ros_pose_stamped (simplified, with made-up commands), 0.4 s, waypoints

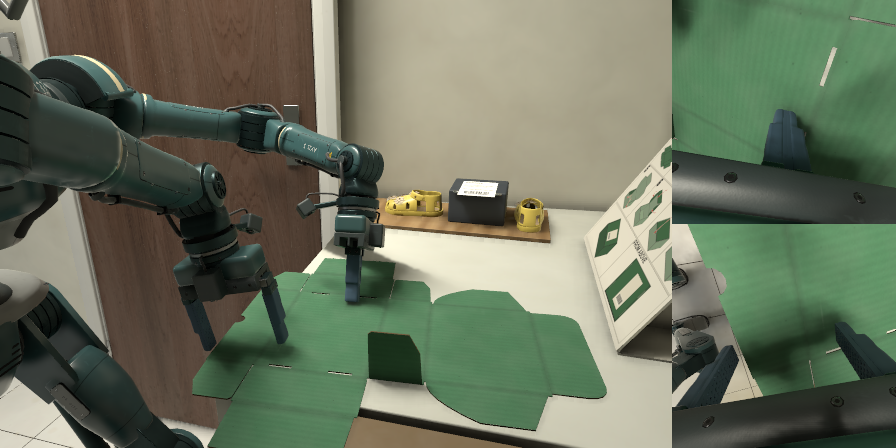R 404 12 19, 22 0 -98, 98 0 22, 100. L 523 165 15, 1 -43 -90, 0 90 -43, 0. Base. Camera 671 -523 382, -23 92 -33, 97 23 -3
right_pose: {position: {x: 0.4043, y: 0.0123, z: 0.0188}, orientation: {x: 0.702, y: 0.704, z: 0.078, w: 0.076}}
right_gripper: {position: 0.0998}
left_pose: {position: {x: 0.5234, y: 0.1648, z: 0.0148}, orientation: {x: -0.003, y: 0.976, z: -0.219, w: 0.004}}
left_gripper: {position: 0.0000}
base: {forward: 0.0000, left: 0.0000, turn_left: 0.000}

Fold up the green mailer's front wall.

right_pose: {position: {x: 0.4096, y: 0.0112, z: 0.0119}, orientation: {x: 0.703, y: 0.704, z: 0.078, w: 0.070}}
left_pose: {position: {x: 0.5224, y: 0.1646, z: -0.0004}, orientation: {x: -0.003, y: 0.977, z: -0.215, w: 0.000}}
